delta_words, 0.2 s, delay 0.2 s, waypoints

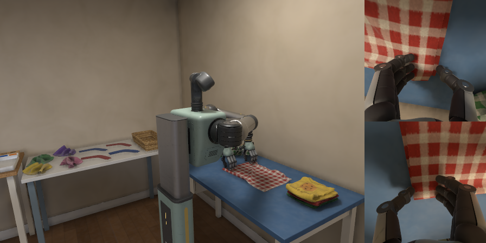R 303 689 1627, 10 99 -5, 50 -10 -86, 45, tips 0 -32 145, 23 30 146, 0 30 146, -23 30 147. L 481 689 1732, 5 100 -7, -52 8 85, 46, tips 0 33 145, 23 -31 147, 0 -31 147, -23 -31 147. Base. Camera 1559, -1 21 98, 100 5 0

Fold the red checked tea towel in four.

R right 1 down 14 near 1 cw 1 open 1t500500500i500500500m500500500r500500500 L right 1 down 13 near 1 tipaway 0 close 1t500500500i500500500m500500500r500500500 B500500500
